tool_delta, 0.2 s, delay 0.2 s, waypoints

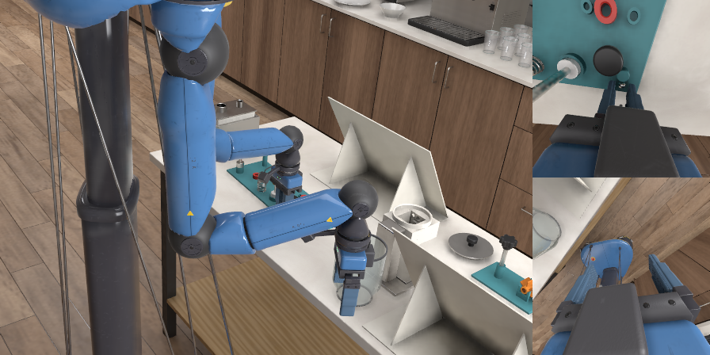R 215 874 1087, 0 100 0, 2 0 -100, 94. L 117 1039 1664, 0 100 0, 53 0 -85, 22. Base. Camera 1067, 3 49 87, 100 -6 0

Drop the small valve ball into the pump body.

R499500500500500500500 L500500505499500501478 B501500499
